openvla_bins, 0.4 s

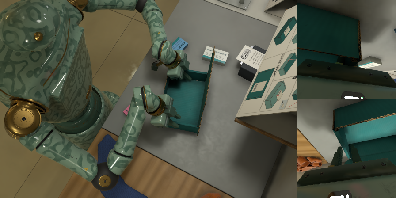R 104 83 1133, 58 42 70, 23 -91 35, 25. L 168 -95 1259, 57 41 71, 23 -91 34, 9. Base. Camera 1161, -10 -38 -92

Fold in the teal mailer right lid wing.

119 144 90 153 106 131 10 128 128 128 128 128 128 0 128 128 128
